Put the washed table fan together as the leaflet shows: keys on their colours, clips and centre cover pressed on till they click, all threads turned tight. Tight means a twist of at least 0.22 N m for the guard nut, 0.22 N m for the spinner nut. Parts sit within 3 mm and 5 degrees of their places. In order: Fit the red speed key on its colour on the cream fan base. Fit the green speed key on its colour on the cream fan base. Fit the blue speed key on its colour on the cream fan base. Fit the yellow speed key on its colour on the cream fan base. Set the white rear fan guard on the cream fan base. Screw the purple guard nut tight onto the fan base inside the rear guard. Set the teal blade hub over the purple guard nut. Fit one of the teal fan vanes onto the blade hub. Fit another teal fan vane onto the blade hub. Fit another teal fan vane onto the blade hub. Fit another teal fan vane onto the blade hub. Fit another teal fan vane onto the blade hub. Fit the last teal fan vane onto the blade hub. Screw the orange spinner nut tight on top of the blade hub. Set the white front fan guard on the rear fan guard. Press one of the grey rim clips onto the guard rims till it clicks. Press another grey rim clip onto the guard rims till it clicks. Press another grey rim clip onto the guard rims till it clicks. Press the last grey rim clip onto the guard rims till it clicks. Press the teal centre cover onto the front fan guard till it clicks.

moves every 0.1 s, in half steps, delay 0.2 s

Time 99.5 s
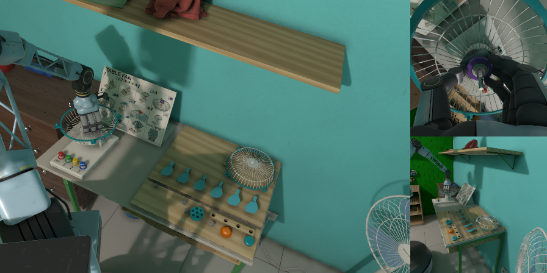C546 R396752500500600498549498413052t500465676i530527677m500540678r470526676e361611418

R501498499500512500500
hold
hold
R500498500500514500500
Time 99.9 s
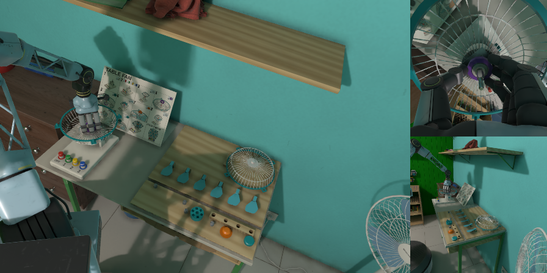C546 R397752500500600498539498408052t500465676i530527677m500540678r470526676e360612418

R500498500500530500500
R500498500500538500500
R501498499500536500500
R501498499500522500500
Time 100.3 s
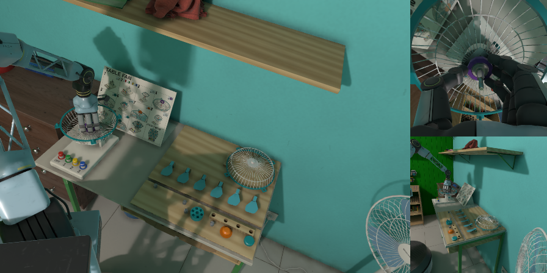C546 R397752500500600498524498403052t500465676i530527677m500540678r470526676e358613418

hold
R500498500501502501500
hold
hold
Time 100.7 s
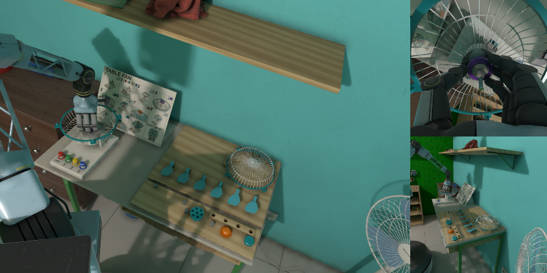C546 R397752500500600498515498401052t500465676i530527677m500540678r470526676e358614418

R499498499500510500500
R499496499500516500500
hold
hold
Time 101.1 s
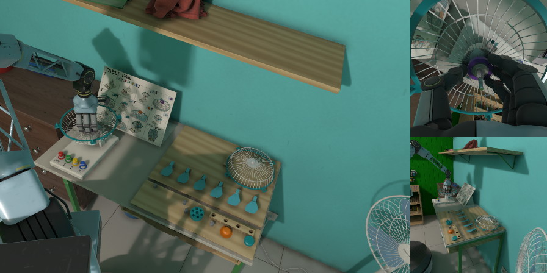C546 R397752500499600497508498400052t500465676i530527677m500540678r470526676e357614418

hold
Rt500509498i500498500m500490499r500498500
R501494499t500499500i500499500m500499500r500499500
Ri500501500m500501500r500501500
R500494500
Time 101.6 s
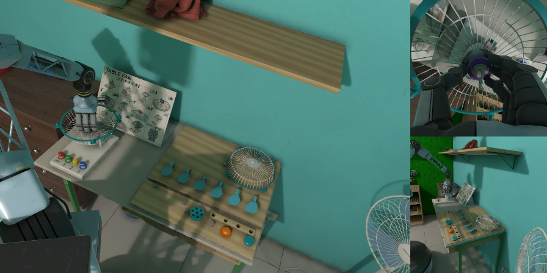C546 R397752500499600497508498400054t500464676i530527677m500541679r470526677e357614418

R500494500t500500499i500502500m500501500r500502500
R500492500500502500500t500499500m500501500r500502500
R501474499t500495500i500506500m500505500r500506500
R501450499t500492501i500513501m500508500r500514501
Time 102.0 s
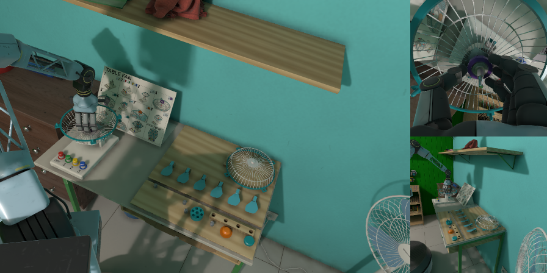C546 R397751500499600498507498400056t500462676i530529677m500542679r470528677e357614417

R500422500t500491500i500515501m500508499r500516501e498464467
R504410496500498500500t500499500i500505501m500499499r500506501
R534420474500490500500t500498500i500503501m500499500r500504501
R570446451500480500500t500496500i500504500m500503500r500505500
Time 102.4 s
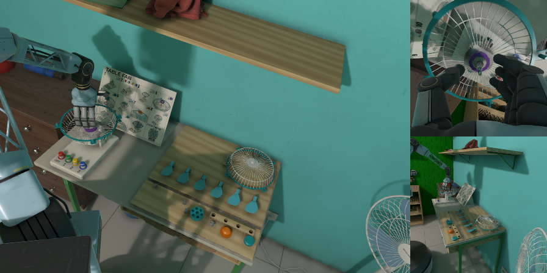C546 R397735499499600498508498400069t500456676i530541678m500548678r470541678e357607412

R601482431500470500500t500495500i500506500r500506500
R611510424499460499500m500503500
R613524418499452499500m500499500
R613526418500446500500
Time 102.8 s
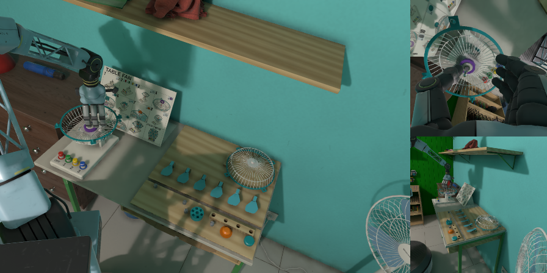C546 R414732488499600499527499404075t500452676i530546678m500551678r470546678e368595407

R616526418500442500500m500497500
R615528419499438499500m500497500
R608528424499438499500
R598526428500440500500
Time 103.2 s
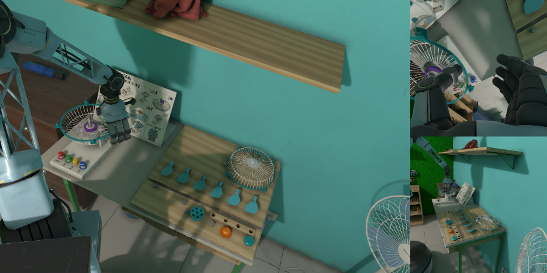C546 R440738469500600499567499425073t500451676i530547678m500548678r470546678e387587407

R592524434500442500500
R585524438500444500500
R581524442499446499500
R577524444501448499500
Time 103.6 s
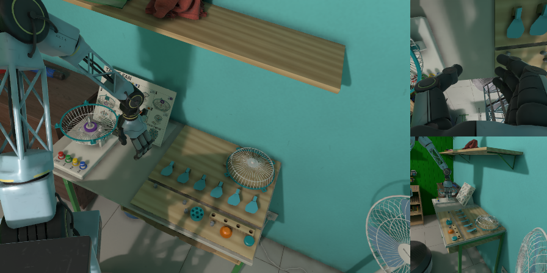C546 R456743457500600499589500454073t500451676i530547678m500547678r470546678e406583407

R576524445501448499500
R574522447500450500500
R571522450500452500500
R570524451500452500500e571506499
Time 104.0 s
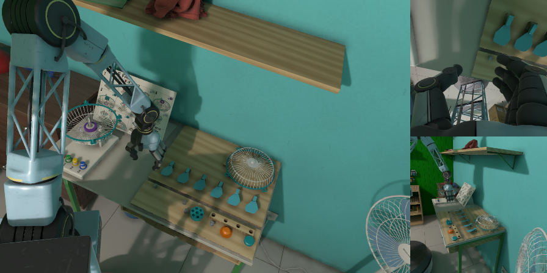C546 R474748445500600500600500493073t500451676i530547678m500547678r470546678e423582406

R571524450500452500500e568508499
R569526450499454499500e573510496
R569526450500454500500e583508486
R569526450500454500500e586510483
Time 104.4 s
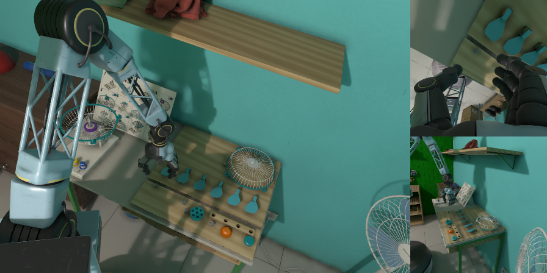C546 R486753436500600500598500522073t500451676i530547678m500547678r470546678e438583405

R571526450500454500500
R571526450500454500500
R573528448500454500500
R573528448500452500500
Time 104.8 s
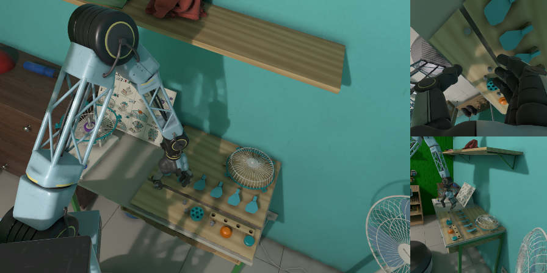C546 R502759425500600500583500556073t500451676i530547678m500547678r470546678e456585401

R573528448500448500500
R571528450500448500500
R566526452500450500500
R557526458500454500500
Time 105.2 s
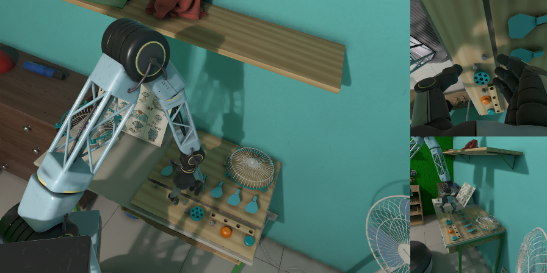C546 R515764416499600500562500579073t500451676i530547678m500547678r470546678e474589394

R548526465500458500500
R538526473500466500500
R522524483
R514518491500494497500
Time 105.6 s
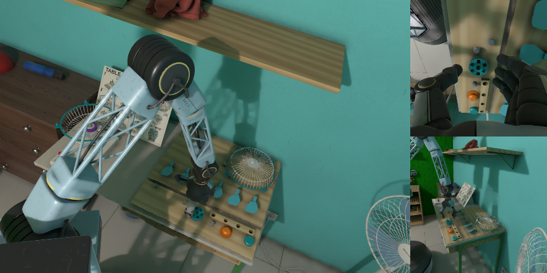C546 R525770408499600500536501593073t500451676i530547678m500547678r470546678e487594388

R504510496
hold
R499500499500500500500
hold
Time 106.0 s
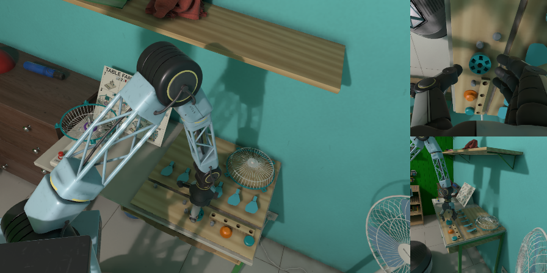C546 R527772407500600500533500594073t500451676i530547678m500547678r470546678e489595388

hold
R501508504
R504520507500498500500
R503530508
R501532504
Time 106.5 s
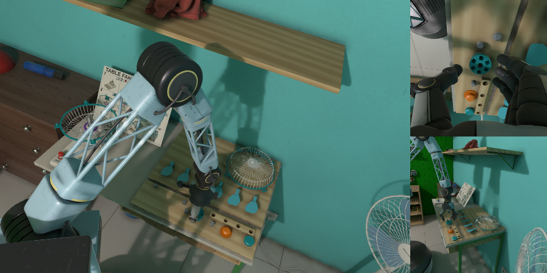C546 R527774408500600500532500595073t500451676i530547678m500547678r470546678e490597389

R500526500
R501520499t500501500i500499500m500499500r500499500
R500514500t500505500i500495500m500495500r500496500
R500508500t500508500i500492500m500492500r500492500
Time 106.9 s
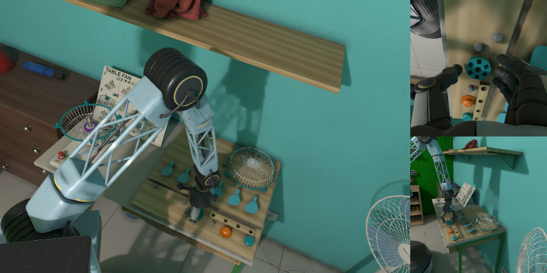C546 R527779408500600500532500595073t500451676i530547678m500547678r470546678e494601391

Rt500511500i500490500m500490500r500489500
R499502499t500512500i500489500m500489500r500488500
Rt500512500i500488500m500488500r500488500
Rt500499500i500488500m500500499r500489500
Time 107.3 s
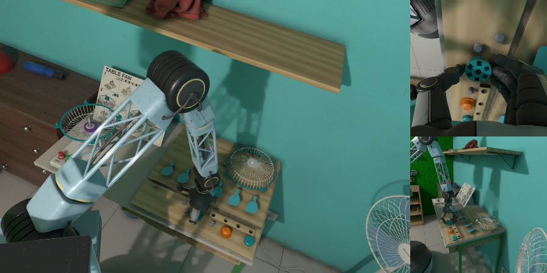C546 R528781408500600500532500595057t500459676i530538678m500539678r470538678e494602391

Rt500505499i500499500m500496499r500499500
Rt500521494i500494498m500487497r500494498
Rt500536486i500488495m500479495r500488495
R499492501t500541482i500482494m500473493r500483494
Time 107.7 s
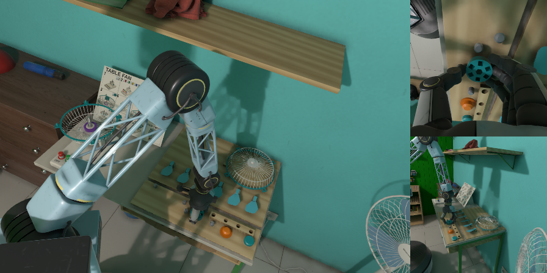C546 R527781408500600500532500595054t500461676i530529678m500539678r470529678e494602391

R496474504t500538483m500470492
R485458513t500538483i500482494m500467491r500482494
R461448526t500538484
R436448543i500483494
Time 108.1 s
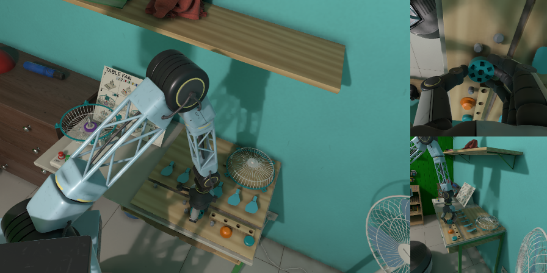C546 R527778409500600500532500595051t500467674i530526677m500541678r470527677e491599390

R413450561
R401454571
R394456575
R392456574
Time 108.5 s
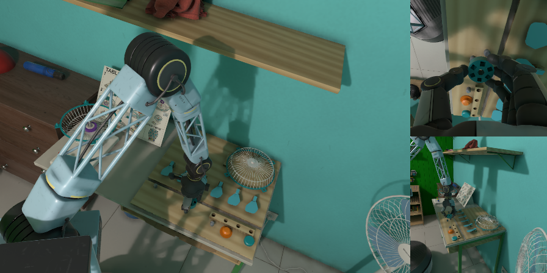C546 R513768418500600500532500595051t500467675i530526677m500541678r470526677e475590395

R391456575
R392456576e415472510
R391456578e419474505
R389456576e414478505
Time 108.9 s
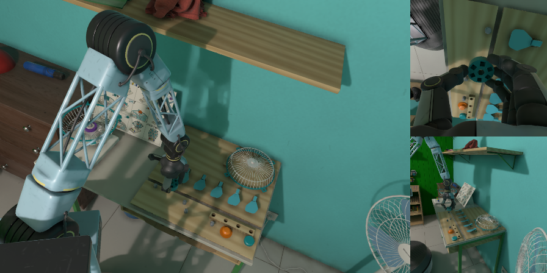C546 R491759433500600500532500595051t500467675i530526677m500541678r470526677e455584400

R387454579e411480505
R387454579e415484504
R388454581e419486503
R388456578500498503500e425492502
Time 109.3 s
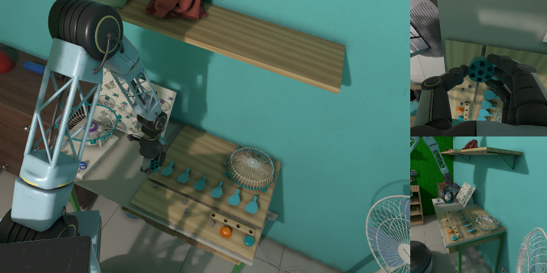C546 R469750449500600499532500595051t500467675i530526677m500541678r470526677e437579401

R387458579
R387458579
R387460579
R387460579
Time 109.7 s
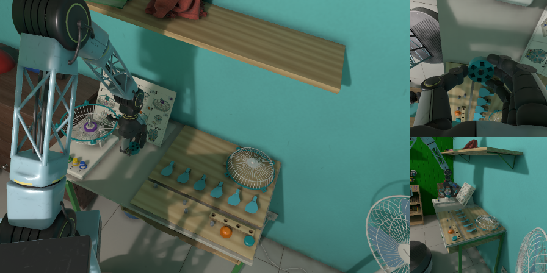C546 R446741465500600499531501595051t500467675i530526677m500541678r470526677e422578401

R391464578
R395468574
R405476566
R413480561
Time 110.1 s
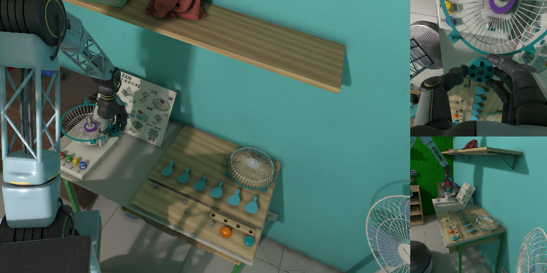C546 R421732483500600499531501595051t500467675i530526677m500541678r470526677e410580404

R423484553
R431490548
R444496540
R455500532
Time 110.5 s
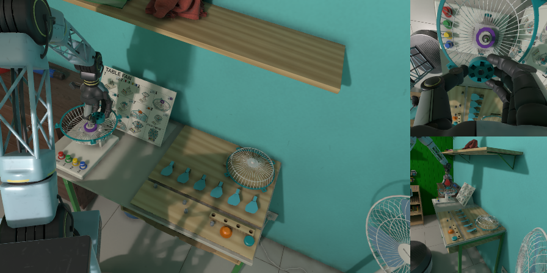C546 R406729493500600499531501595051t500467675i530526677m500541678r470526677e403584408

R471508522
R480512514
R492510506
hold
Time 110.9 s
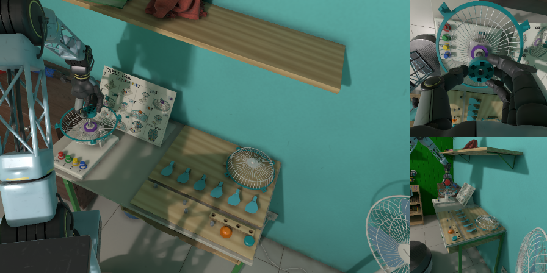C546 R398730499500600499531501595051t500467675i530526677m500541678r470526677e399587411

hold
hold
R499502499
R497510494503498500500
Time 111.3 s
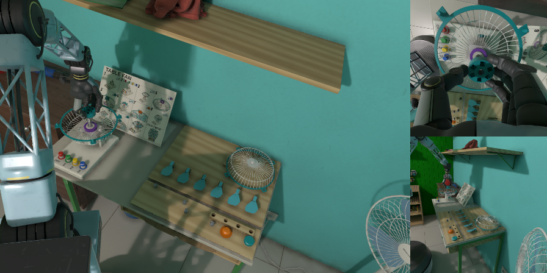C546 R397731499499600499531501595051t500467675i530526677m500541678r470526677e399587411

R496518490504498499500
R497524492503498497500
R499526496
R500528500
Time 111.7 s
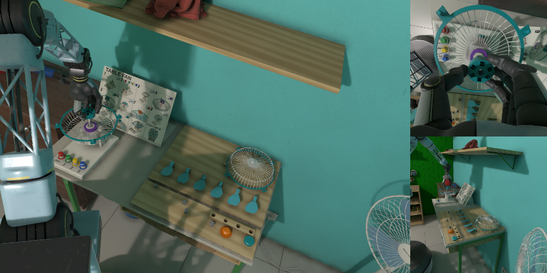C546 R397733498500600501530499595051t500467675i530526677m500541678r470526677e398587411

R500528500t500537485m500466491r500483495
R500528500
R500528500
R500522500
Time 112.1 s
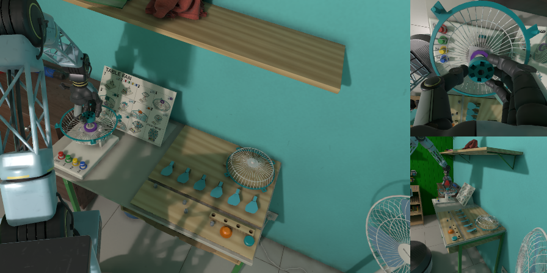C546 R397739498501600501530499595051t500467675i530526677m500541678r470526677e398590414

R500514500
R500508500
hold
hold
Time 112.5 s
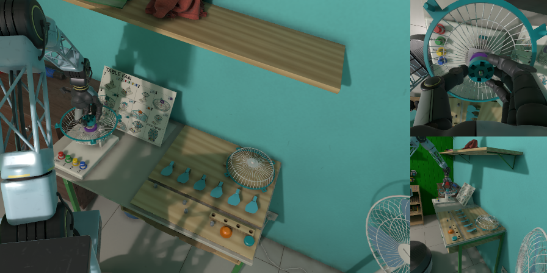C546 R397743498501600501530499595051t500467675i530526677m500541678r470526677e398592416

R501498499
hold
hold
R500510500
R500518500
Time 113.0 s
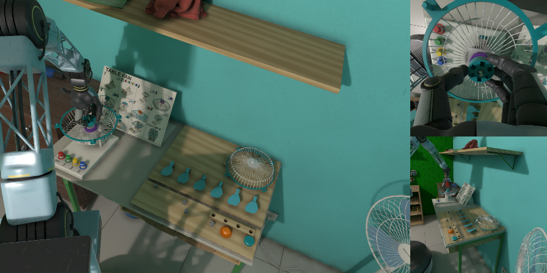C546 R397743498501600501530499595051t500467675i530526677m500541678r470526677e398592416

R500522500
R500514500
R500506500
R500502500
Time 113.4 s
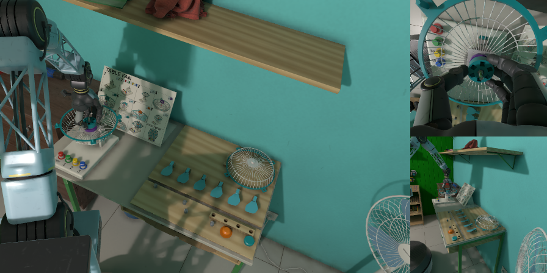C546 R397747498501600501530499595051t500467675i530526677m500541678r470526677e397593418

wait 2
R500502500500496500500
Rt500529490i500487496m500474494r500487496
R500502500500496500500t500510498i500496499m500491499r500495499
R500500500t500499500i500501500m500500501r500501500
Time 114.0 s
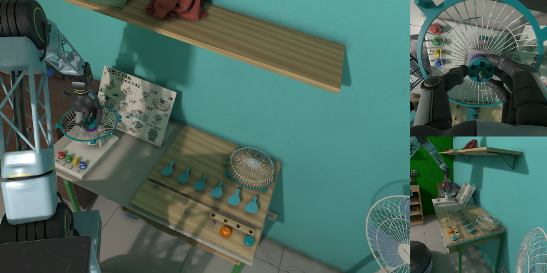C546 R397747498501600501529498596051t500467675i530526677m500541678r470526677e397593418

Rm500501500
R500498500i500501500r500501500
Rt500500499i500501500m500501500r500501500
R500492500t500498500i500503500m500502500r500503500
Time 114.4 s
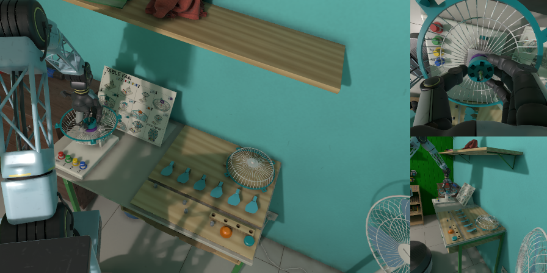C546 R397747498501600501528498596056t500464675i530527677m500543679r470527677e398593418

R500478500t500493500i500510500m500506499r500511500
R500462500t500488500i500518500m500509499r500519500
R501454499t500490501i500514501m500506500r500516501
R501460499t500494501i500508501m500502500r500508501
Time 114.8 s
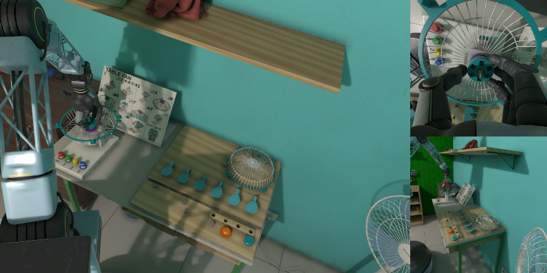C546 R397743498501600501528498596066t500459675i530537677m500548678r470537677e398591416

R501476499t500498501m500498500r500501501
R500492500
Rm500497500
Rm500497500
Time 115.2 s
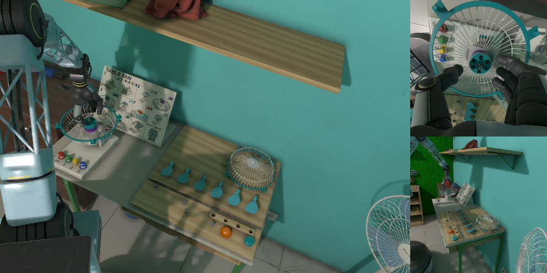C546 R397737498501600502528498596074t500453676i530545678m500550678r470545678e398589413

Rm500496500
Rt500498501i500504501m500500501r500504501
Rt500487504i500518501m500511503r500518501
Rt500470504i500554495m500528503r500554495
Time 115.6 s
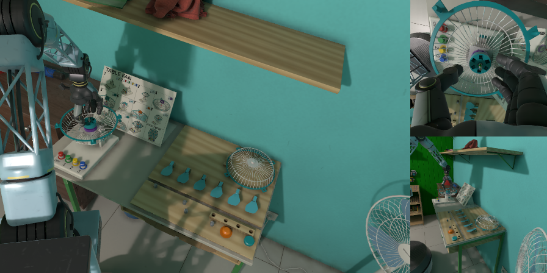C546 R397737498501600501528499596071t500452676i530545678m500547678r470545678e398589413

Rt500461500i500563486m500537500r500563486
Ri500550484m500532497r500550484
Ri500527486m500518496r500526486
Rt500490497i500513491r500513491
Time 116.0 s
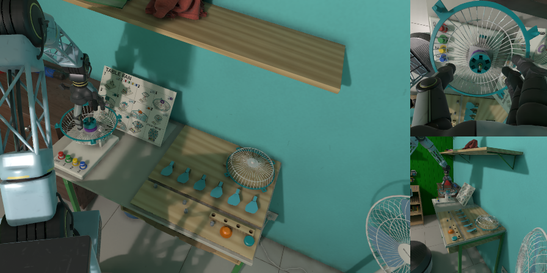C546 R397737498501600501528499596133t500422680i530601672m500579681r470601673e398589413

Ri500511492r500511492
hold
R501494499500502500500t500502499m500497500r500505496
R504482499500508500500t500506500m500493500
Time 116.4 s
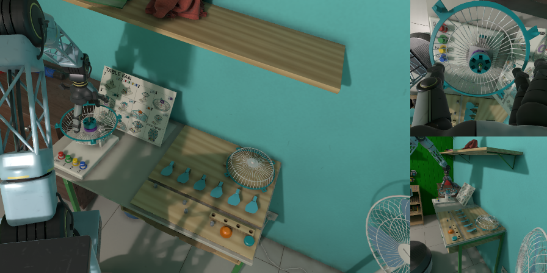C546 R397737498501600501528499596152t500408676i530622659m500590678r470622659e398589413

R511472497501512501500t500509500m500491500
R523470494501516501500t500510499m500490499
R537474488500518500500t500510499m500490499
R546480487500520500500t500508500m500490500
